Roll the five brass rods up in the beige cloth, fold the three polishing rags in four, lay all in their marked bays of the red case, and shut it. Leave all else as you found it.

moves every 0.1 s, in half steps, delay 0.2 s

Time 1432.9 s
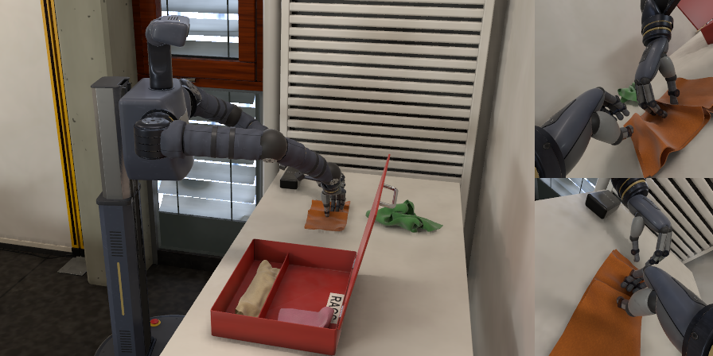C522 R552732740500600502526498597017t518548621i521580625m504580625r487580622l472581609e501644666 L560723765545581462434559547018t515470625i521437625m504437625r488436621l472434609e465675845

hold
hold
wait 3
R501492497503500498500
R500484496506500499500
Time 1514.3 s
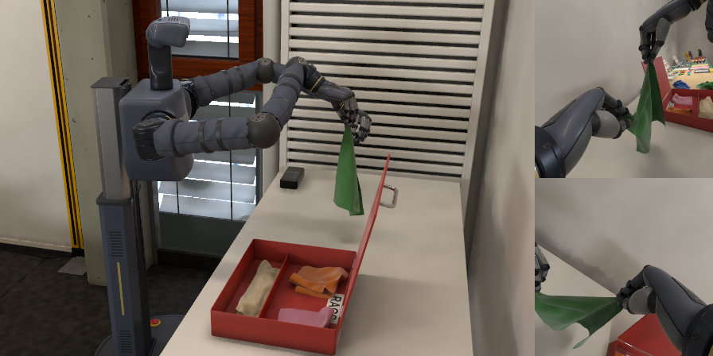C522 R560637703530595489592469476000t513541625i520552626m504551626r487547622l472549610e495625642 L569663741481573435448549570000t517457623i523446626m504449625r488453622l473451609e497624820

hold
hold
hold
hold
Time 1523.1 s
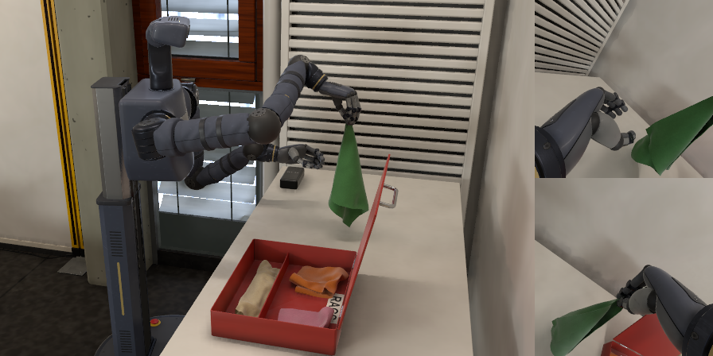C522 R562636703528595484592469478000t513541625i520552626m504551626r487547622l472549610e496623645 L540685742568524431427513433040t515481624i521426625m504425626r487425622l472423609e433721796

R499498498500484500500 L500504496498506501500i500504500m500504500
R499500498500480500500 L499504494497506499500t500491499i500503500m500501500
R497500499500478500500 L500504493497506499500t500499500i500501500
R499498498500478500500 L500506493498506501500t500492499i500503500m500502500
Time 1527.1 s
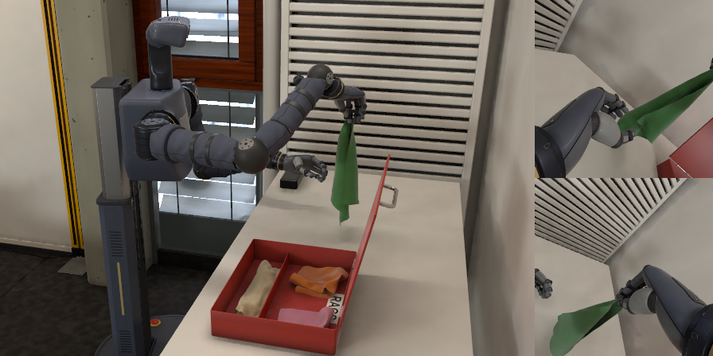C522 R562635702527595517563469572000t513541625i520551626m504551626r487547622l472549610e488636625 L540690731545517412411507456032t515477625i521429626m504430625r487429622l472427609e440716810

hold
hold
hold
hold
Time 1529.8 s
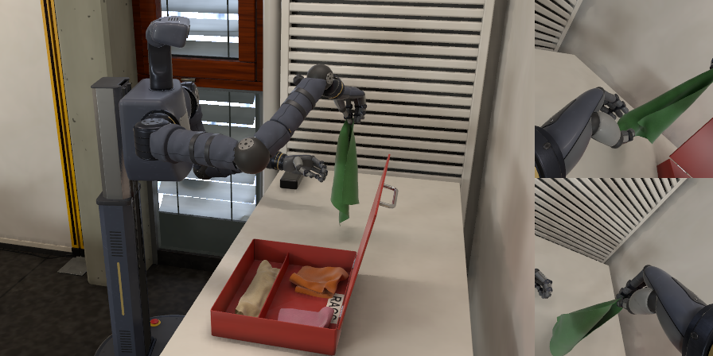C522 R562635702527595517563469572000t513541625i520551626m504551626r487547622l472549610e488636625 L540690731545517412411507456032t515477625i521429626m504430625r487429622l472427609e440716810

L534502483497514502500
L533502481498516501500
L529500479497516502500
L523500480497514502500
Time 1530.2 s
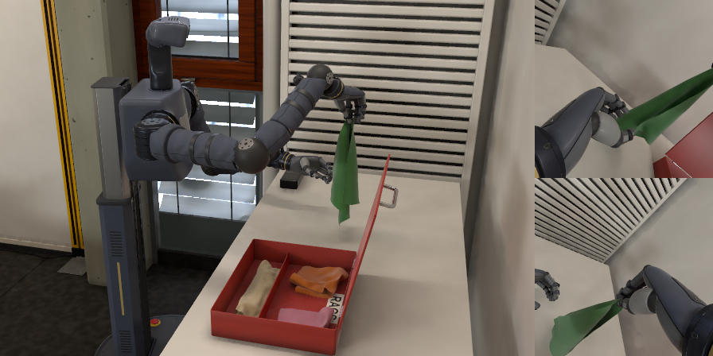C522 R562635702527595517563469572000t513541625i520551626m504551626r487547622l472549610e488636625 L546691728537516408407505463030t515476625i521430626m504431625r487430622l472428609e449713813

L518500478498512501500
L513500474498508501500
L508502470
L503502466
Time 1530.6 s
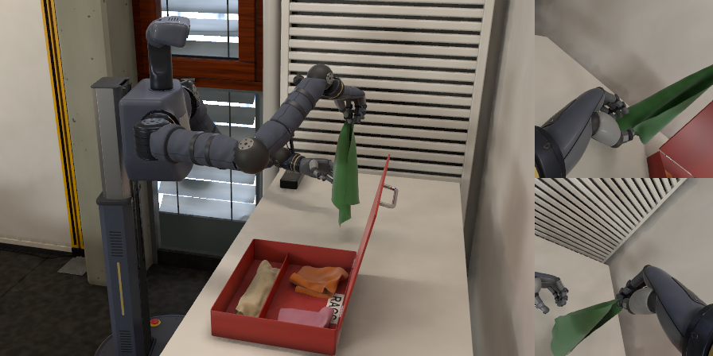C522 R562635702527595517563469572000t513541625i520551626m504551626r487547622l472549610e488636625 L551691723526514405404504474030t515476625i521430626m504431625r487430622l472428609e459707816

L500500463
L498500469
L497502479
L496502489
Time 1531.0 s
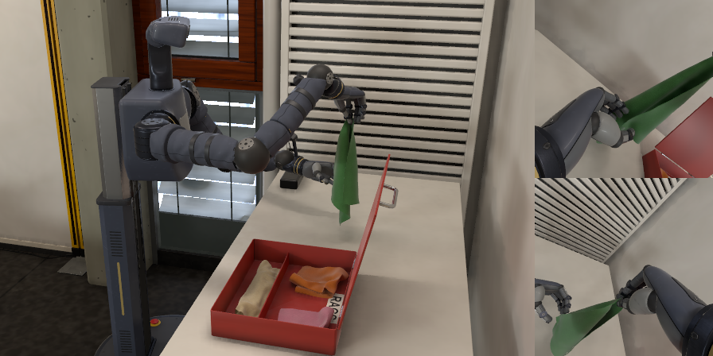C522 R562635702527595517563469572000t513541625i520551626m504551626r487547622l472549610e488636625 L552691716525514404403503475030t515476625i521430626m504431625r487430622l472428609e461709810

L498500497
hold
hold
hold
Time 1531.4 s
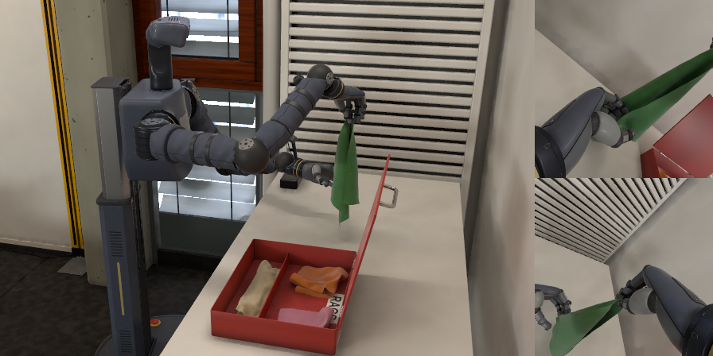C522 R562635702527595517563469572000t513541625i520551626m504551626r487547622l472549610e488636625 L551691713525514404403503475030t515476625i521430626m504431625r487430622l472428609e461710806

Lt500496499i500503499m500501500r500504500l500504500
L499500498t501483496i500510498m500504499
L500500496t500495499i500503499m500501500
L499500494t501483495i500509498m500505499
L499500494t499507502i500498501m500501500
L500500496t500494499i500504500m500502500r500504500l500505500
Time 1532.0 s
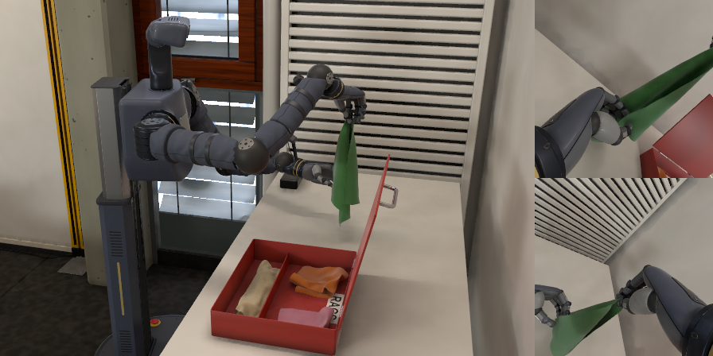C522 R562635702527595517563469572000t513541625i520551626m504551626r487547622l472549610e488636625 L551691712525514404403503475016t516466623i521437624m504433625r487434622l472432609e461710806

Lt499510503i500495502m500500501r500500499l500501500
Li500497501r500499500
Lr500498500
Ll500499500
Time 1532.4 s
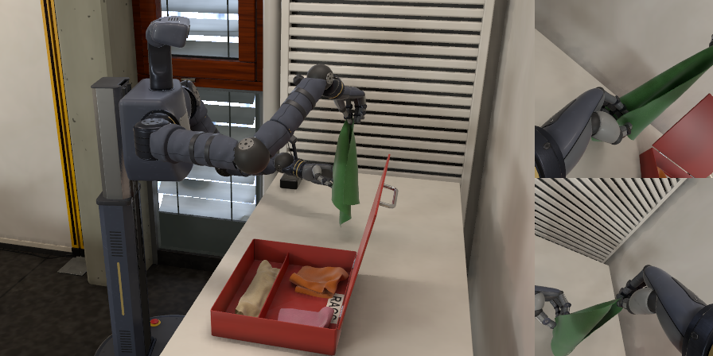C522 R562635702527595517563469572000t513541625i520551626m504551626r487547622l472549610e488636625 L551691711525514404403503475015t515466623i521437625m504435625r487436621l472434609e461711805

Ll500499500
Lt500501500
hold
hold
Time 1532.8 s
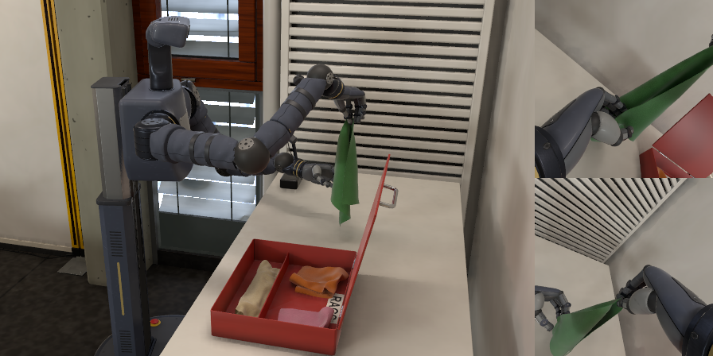C522 R562635702527595517563469572000t513541625i520551626m504551626r487547622l472549610e488636625 L551691711525514404403503475021t515471624i521435626m504435626r487434622l472432609e461711805

Lt500499500i500503500m500502500r500502500l500502500
Lt500495500i500506500m500505500r500505500l500505500
Lm500506500l500505500
Lt500496500i500506500m500506500r500505500l500505500
Lt500496500r500504500l500504500
Lt501495499i500504499m500502499r500508500l500508500
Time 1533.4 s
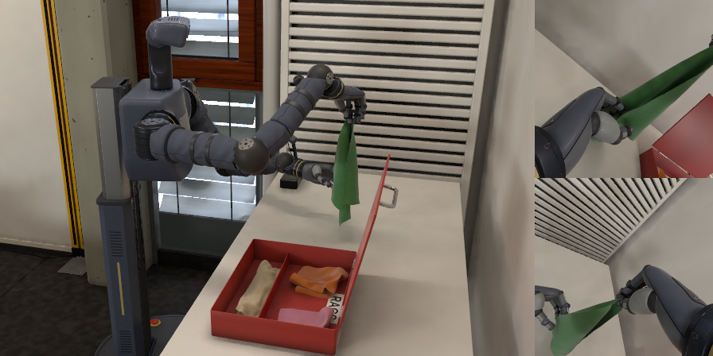C522 R562635702527595517563469572000t513541625i520551626m504551626r487547622l472549610e488636625 L551691711525514404403503475013t515468624i521440626m504440626r487439622l472437609e461711805

Lt500501500i500501500m500501500r500505500l500506500
Lt500499500r500501500l500501500
Li500499500r500497500l501497500
hold
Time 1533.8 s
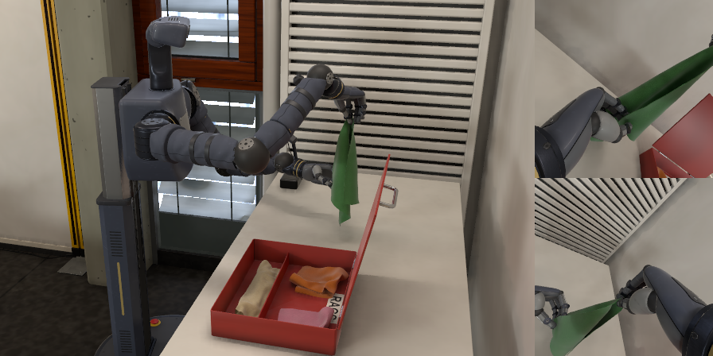C522 R562635702527595517563469572000t513541625i520551626m504551626r487547622l472549610e488636625 L551691711525514404403503475007t515465624i521444625m504443625r487445622l472444609e461711805

Ll500498500
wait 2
Lt500496500i500504500m500506500r500505500l500505500
hold
Lt500496500i500505500m500506499r500506500l500506500
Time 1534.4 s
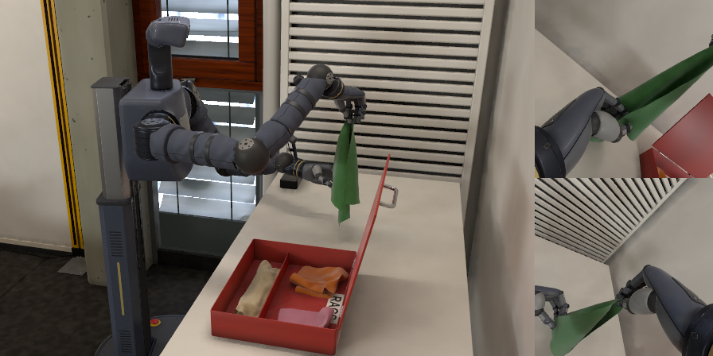C522 R562635702527595517563469572000t513541625i520551626m504551626r487547622l472549610e488636625 L551691711525514404403503475006t515464624i521443625m504443626r487442622l472440609e461711805

Lt500496500i500505500m500506499r500506500l500506500
Lt500495500i500505500m500505500r500506500l500506500
Lt500494500i500507498
Lt500493499i500505498m500501499
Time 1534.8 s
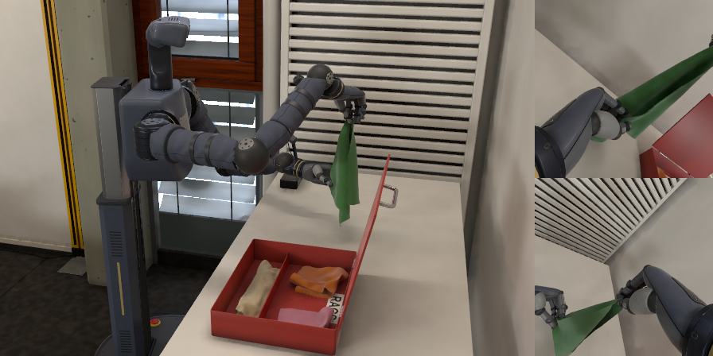C522 R562635702527595517563469572000t513541625i520551626m504551626r487547622l472549610e488636625 L551691711525514404403503475000t515462625i521447626m504450625r487450622l472448610e461711805

Lt501487496i499508497m501504498
Lt502480492i498512495m501506496
Lt502476489i498515494m501508496
Lt502476490
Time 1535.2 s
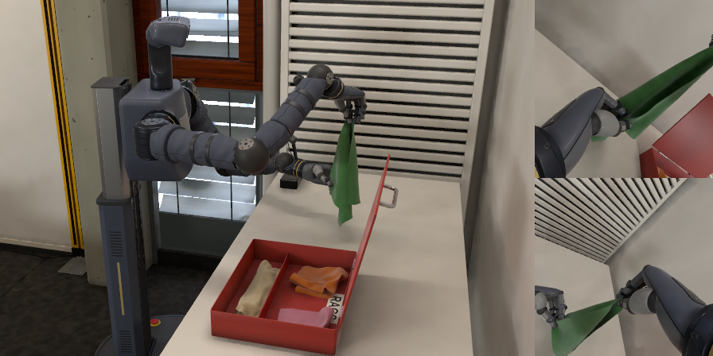C522 R562635702527595517563469572000t513541625i520551626m504551626r487547622l472549610e488636625 L551691711525514404403503475000t515461626i522448626m504450626r487453622l472451609e461711805

hold
hold
hold
hold
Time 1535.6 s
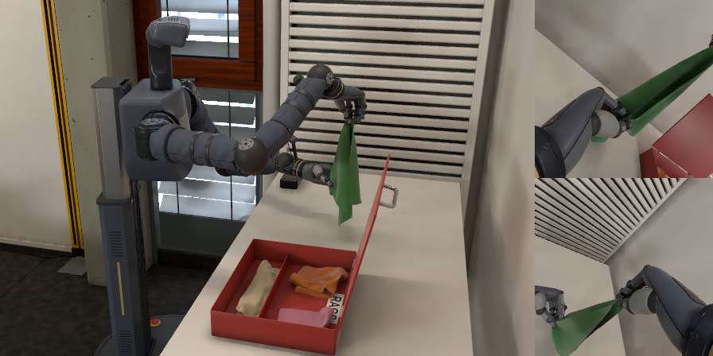C522 R562635702527595517563469572000t513541625i520551626m504551626r487547622l472549610e488636625 L551691711525514404403503475000t515460625i524449626m504452626r487453622l472451609e461711805

hold
hold
hold
R497500499 L498498501502500499500
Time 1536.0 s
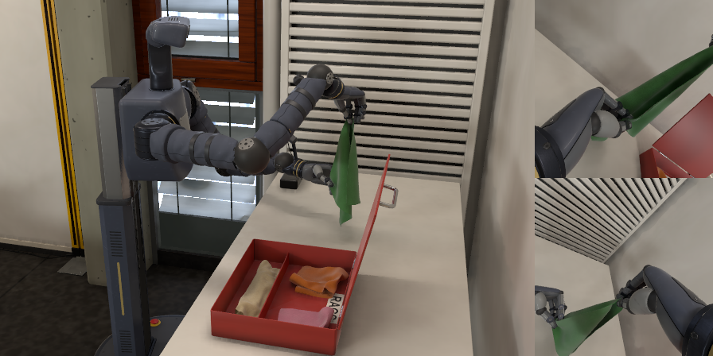C522 R562635702527595517563469572000t513541625i520551626m504551626r487547622l472549610e488636625 L551691711525514404403503475000t515460625i524449626m504452626r487453622l472451609e461711805

R495500499500504500500 L498494508506502499500
R490500494503508501500 L498488517510504497500e519476537
R483498494504510502500e487494482 L497480527514506497500
R479500491505514504500 L496476532520508495500
R476498491505516504500 L495474535522510494500
